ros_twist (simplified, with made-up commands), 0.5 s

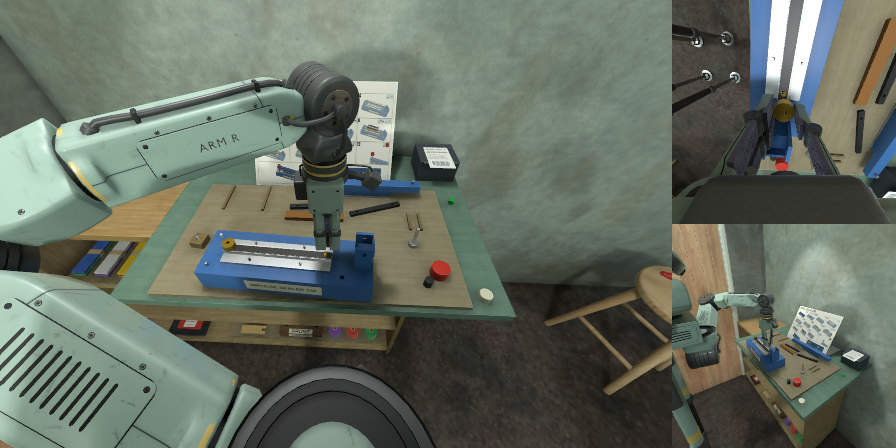R 559 2 152, 0 0 -100, 100 0 0, 25. Base. Camera 236 -3 521, 69 -2 -73, -4 -100 0

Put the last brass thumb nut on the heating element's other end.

twist: {linear: {x: -0.002, y: 0.013, z: -0.051}, angular: {x: 0.00, y: 0.00, z: 0.11}}
gripper: {position: 0.020}
cmd_vel: {linear: {x: 0.000, y: 0.000}, angular: {z: 0.000}}
